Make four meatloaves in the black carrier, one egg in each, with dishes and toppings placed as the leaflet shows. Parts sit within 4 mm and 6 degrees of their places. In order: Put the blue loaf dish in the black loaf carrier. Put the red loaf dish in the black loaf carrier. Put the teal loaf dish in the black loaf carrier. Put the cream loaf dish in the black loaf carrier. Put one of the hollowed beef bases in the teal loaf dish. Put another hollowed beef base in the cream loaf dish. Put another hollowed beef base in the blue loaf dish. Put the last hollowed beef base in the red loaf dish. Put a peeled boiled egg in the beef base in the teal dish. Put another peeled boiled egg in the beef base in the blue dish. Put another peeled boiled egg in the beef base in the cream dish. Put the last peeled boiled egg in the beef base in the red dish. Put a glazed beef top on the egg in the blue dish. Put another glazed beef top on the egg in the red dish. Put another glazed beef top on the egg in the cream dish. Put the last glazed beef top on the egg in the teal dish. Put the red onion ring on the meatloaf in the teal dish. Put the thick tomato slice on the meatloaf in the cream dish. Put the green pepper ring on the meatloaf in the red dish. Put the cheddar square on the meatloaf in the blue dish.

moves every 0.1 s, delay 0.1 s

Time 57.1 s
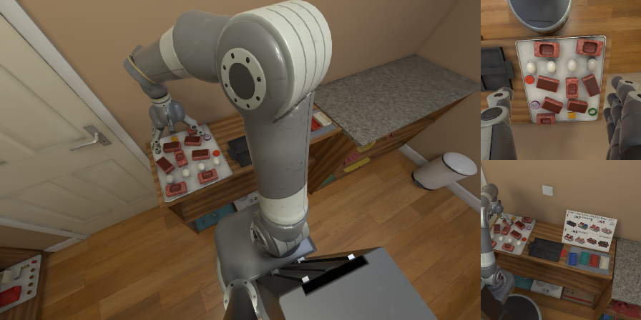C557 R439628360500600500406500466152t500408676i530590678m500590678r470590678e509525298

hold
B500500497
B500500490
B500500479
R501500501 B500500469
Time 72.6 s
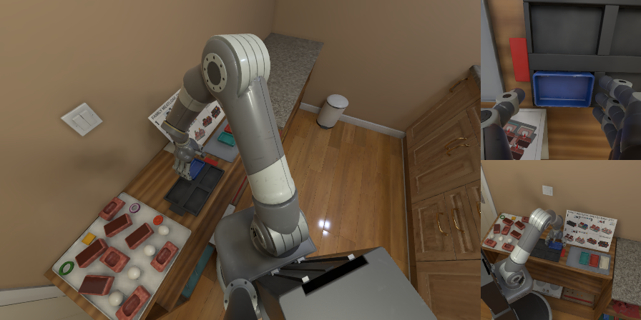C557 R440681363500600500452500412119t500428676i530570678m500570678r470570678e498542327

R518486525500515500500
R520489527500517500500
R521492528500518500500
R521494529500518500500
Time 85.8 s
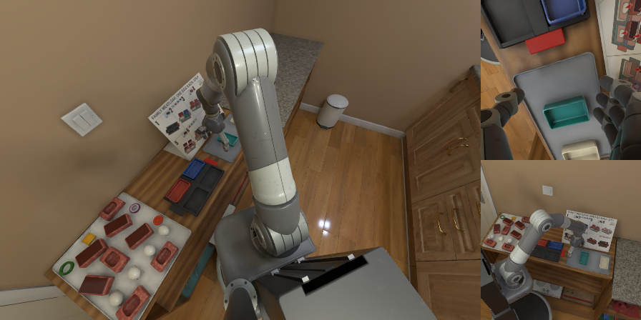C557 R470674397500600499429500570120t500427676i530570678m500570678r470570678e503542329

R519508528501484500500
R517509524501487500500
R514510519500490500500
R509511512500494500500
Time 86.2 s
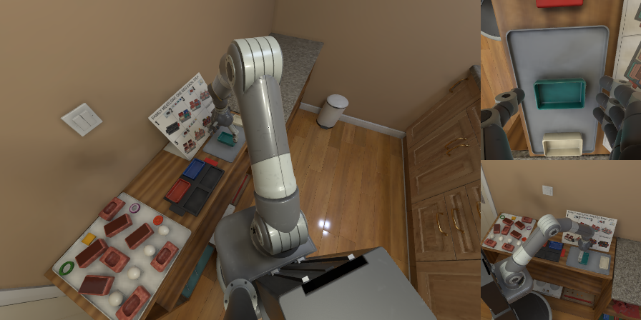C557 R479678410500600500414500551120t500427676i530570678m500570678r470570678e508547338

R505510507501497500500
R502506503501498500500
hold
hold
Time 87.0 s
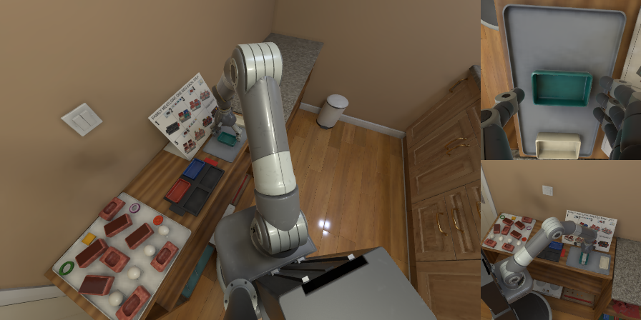C557 R482683413500600500411500545121t500427676i530571678m500571678r470571678e509551342

R500513500
R500510500
R500506500
hold
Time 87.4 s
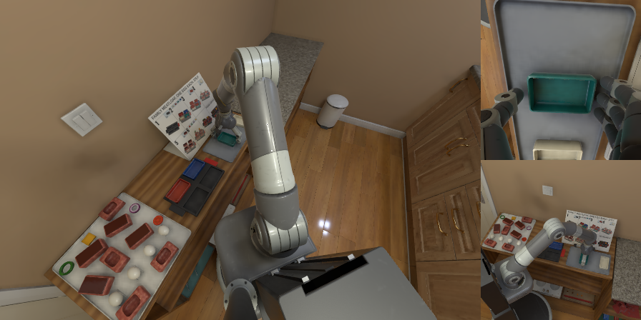C557 R482688413500600500411500545123t500426676i530572678m500572678r470572678e508553344

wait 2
R500500500t500506500i500495500m500494500r500494500
hold
Rr500494500
Ri500495500m500494500r500494500
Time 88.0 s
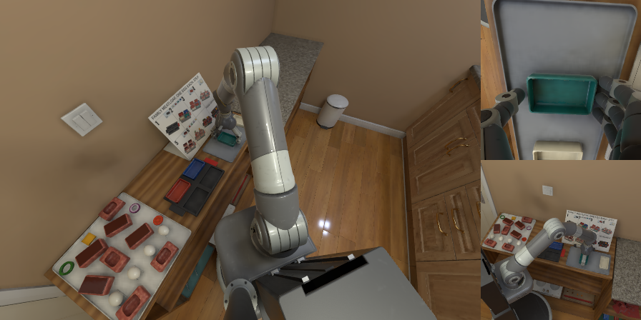C557 R482688413500600500411500545116t500429676i530569678m500568678r470568678e508554344

Ri500495500m500494500r500494500
Rt500502500i500495500m500494500r500494500
Rt500498500i500495500m500499500r500499500
Ri500495500
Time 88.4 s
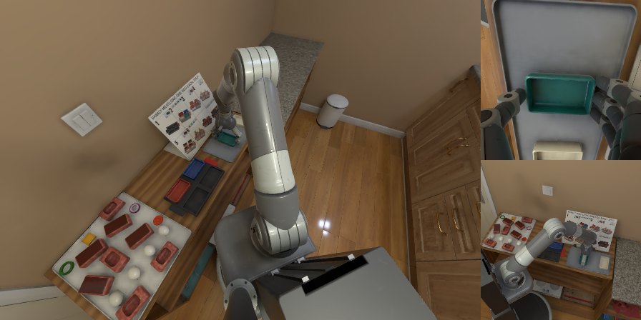C557 R482688413500600500411500545109t500430676i530564678m500563678r470563678e508554344

Rt500503500i500499500m500498500r500498500
Rt500509501i500499500m500496501r500495501
Rt500513501i500497501m500494501r500493501
Rt500513501i500496500
R500497500t500513501i500494500m500493500r500493500
R500492500
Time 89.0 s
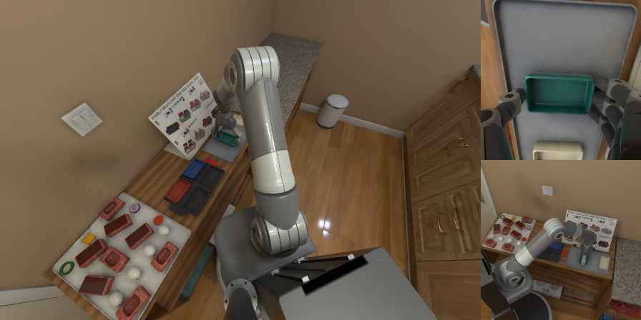C557 R482688413500600500411500545108t500431676i530562678m500562678r470562678e508554344

R499486498500502500500
R498481494500504500500
R497480489500508500500
R496484483500511500500
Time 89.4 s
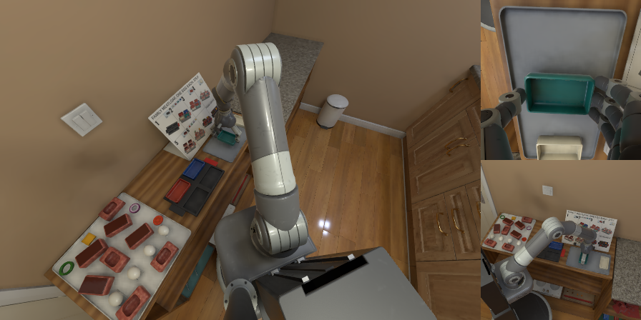C557 R481683412500600500412500548107t500431676i530562678m500562678r470561678e508550341

R494487480500514500500
R493489478499516500500
R493491476499517500500
R493493476499517499500
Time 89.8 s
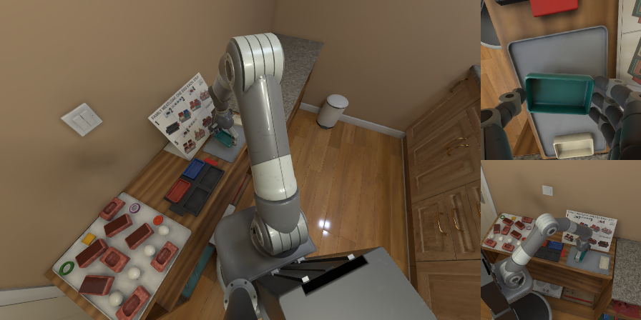C557 R479677404500600500424499565107t500431676i530562678m500561678r470561678e507544333

R493494476500517499500
R493496476500517500500
R494497476499516500500
R493497476499516500500
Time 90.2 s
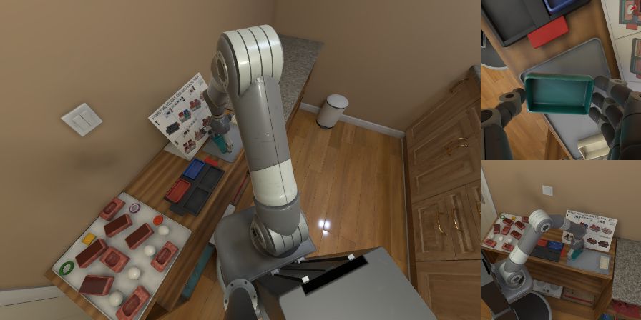C557 R476674393500600501444500583107t500431676i530562678m500561678r470561678e504539325

R492497476500517500500
R493498475500517500500
R493499476499516500500
R494500477499516500500
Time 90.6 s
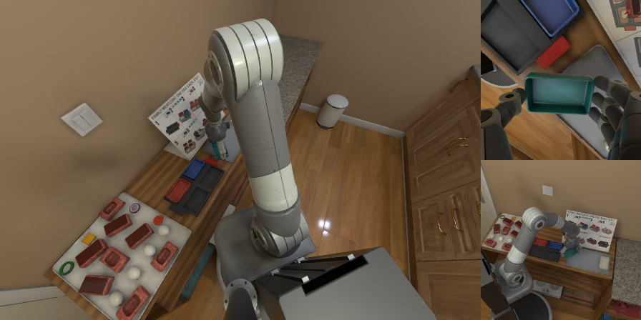C557 R472673382500600500468500595107t500431676i530562678m500561678r470561678e502535318

R493500476500517500500
R493501475500517500500
R493501476500516500500
R493502476499516500500
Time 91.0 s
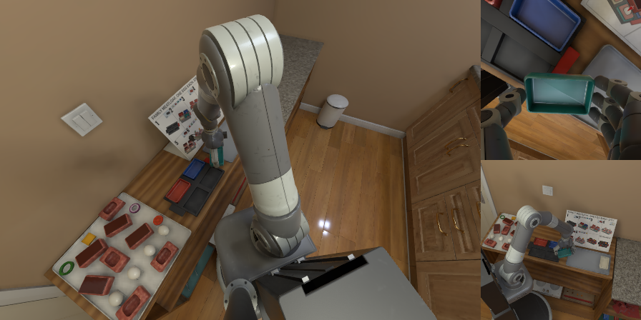C557 R469674371500600500494500600107t500431676i530562678m500561678r470561678e500532311

R493503476499517500500
R493505476500517500500
R493506477500516500500
R494507479500514500500
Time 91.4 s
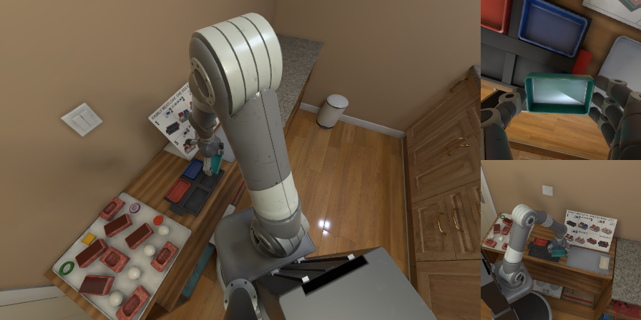C557 R466675361500600500521500598107t500431676i530562678m500561678r470561678e498531306

R495507482500512500500
R496508485500511500500
R497510489500508500500
R498511493500505500500
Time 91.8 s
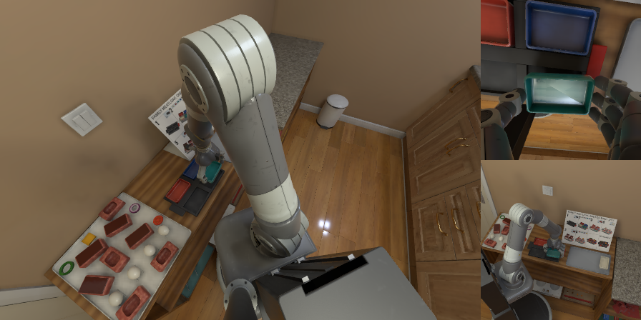C557 R464679353500600500540500592107t500431676i530562678m500561678r470561678e496530303

R499508496
hold
hold
R500499500
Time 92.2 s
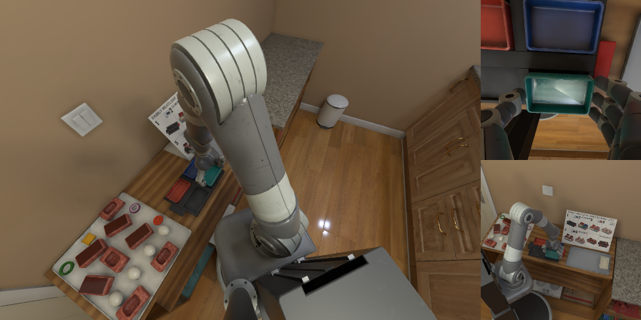C557 R463683350500600500544500590107t500431676i530562678m500561678r470561678e493532304

hold
R500500499503501502500
R500501498508501505500
R501503498509500506500
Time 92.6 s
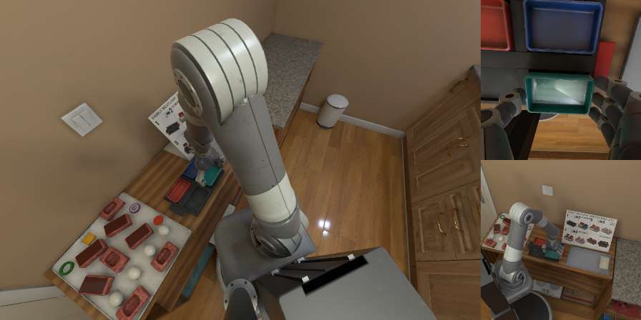C557 R463683350499600502545499589107t500431676i530562678m500561678r470561678e494531303

R501505499
R501504499
R501502497
R502501496499500499500
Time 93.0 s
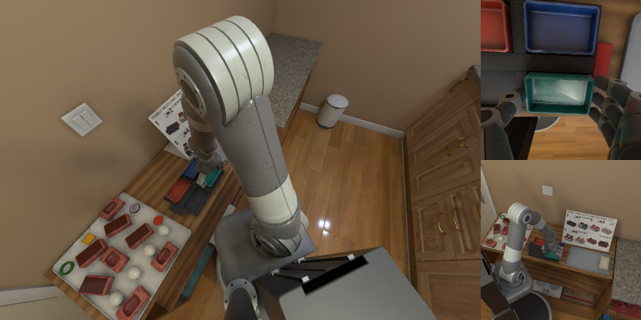C557 R463684350494599510545494589107t500431676i530562678m500561678r470561678e495530301

R501503499496500498500
R498506502494500497500
R498508504493500496500
R498506503495500496500
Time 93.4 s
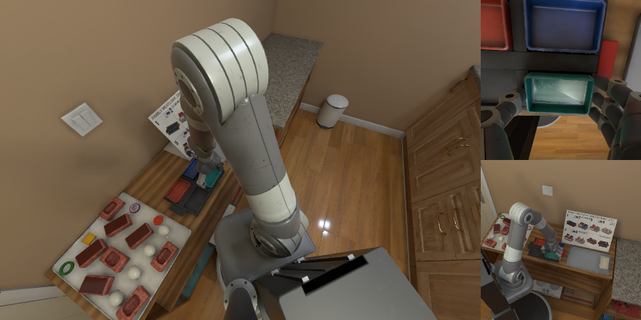C557 R463686349497600505545497589107t500431676i530562678m500561678r470561678e493532304

hold
hold
hold
hold
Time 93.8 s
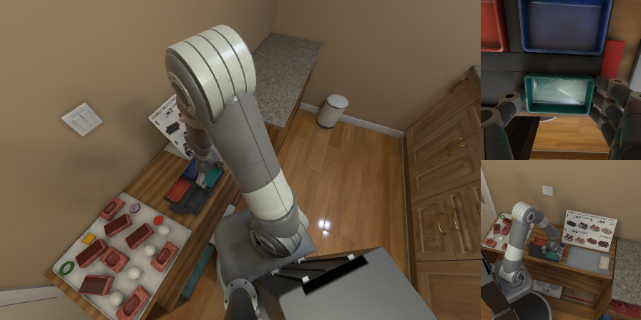C557 R463688350500600500545500589107t500431676i530562678m500561678r470561678e490534307

Rt500506500i500497500m500497500r500497500
Rt500499500i500500501m500500501r500500501
Rt500498500i500502500m500502500r500502500
R499500500t500497500i500503500m500503500r500503500
Rt500497500i500504500m500504500r500504500
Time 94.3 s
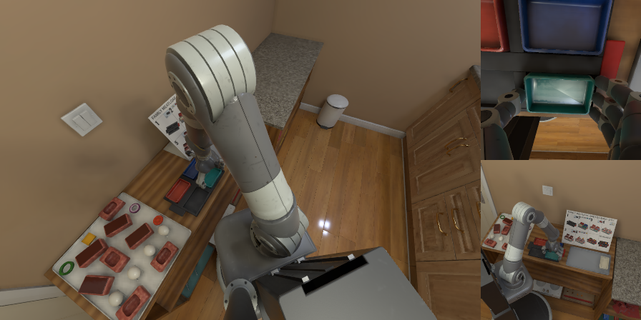C557 R463688350500600500545500589110t500429676i530563678m500563678r470563678e490534307

Rt500495500i500507500m500507500r500507500
Rt500498500
Rt500501500
Rt500502500
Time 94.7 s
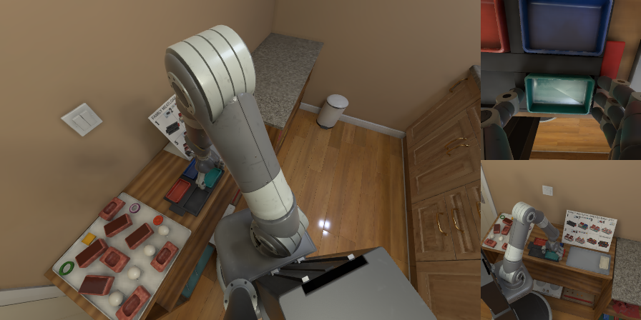C557 R462688350500600500545500589120t500426676i530569678m500569678r470569678e490534307

hold
R501499500
R501493500
R501486501500501500500
R503481508499504500500
